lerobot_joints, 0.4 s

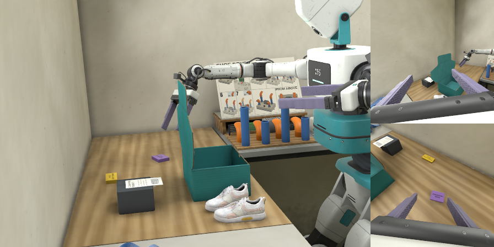R joints 82 62 -78 74 -80 61 -20, 634 -376 134, 48 34 -81, 49 -87 -7, 98. L joints -4 46 65 108 -61 89 -32, 372 435 357, 74 -67 -7, -67 -74 7, 128. Torso joints 301. Base. Camera 774 1655 568, -9 -97 -20, -99 11 -7
{"right_j1.pos": 82.0, "right_j2.pos": 61.7, "right_j3.pos": -78.2, "right_j4.pos": 74.1, "right_j5.pos": -79.5, "right_j6.pos": 60.7, "right_j7.pos": -20.0, "right_grip.pos": 77, "left_j1.pos": -3.9, "left_j2.pos": 45.9, "left_j3.pos": 65.4, "left_j4.pos": 108.0, "left_j5.pos": -60.9, "left_j6.pos": 88.9, "left_j7.pos": -32.1, "left_grip.pos": 100, "t1.pos": 301.4, "forward.pos": 0.0, "left.pos": 0.0, "turn_left.pos": 0.0}

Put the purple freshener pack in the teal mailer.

{"right_j1.pos": 82.9, "right_j2.pos": 57.3, "right_j3.pos": -82.6, "right_j4.pos": 71.7, "right_j5.pos": -90.0, "right_j6.pos": 61.1, "right_j7.pos": -8.6, "right_grip.pos": 77, "left_j1.pos": -3.9, "left_j2.pos": 45.8, "left_j3.pos": 65.5, "left_j4.pos": 108.0, "left_j5.pos": -60.8, "left_j6.pos": 88.9, "left_j7.pos": -32.1, "left_grip.pos": 100, "t1.pos": 301.5, "forward.pos": 0.1, "left.pos": 0.0, "turn_left.pos": 0.0}
